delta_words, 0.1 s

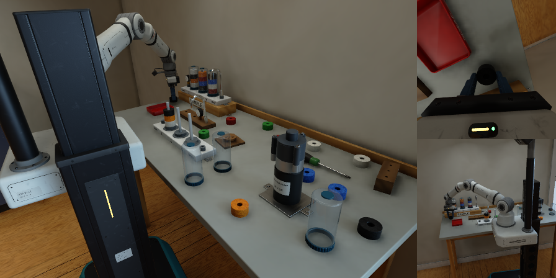R -229 422 1452, 0 100 0, -23 0 97, 44. Base. Camera 465, -3 44 90, 100 6 0

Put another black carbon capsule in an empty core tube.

R right 5 up 40 near 27 tipaway 0 close 4 B500500500
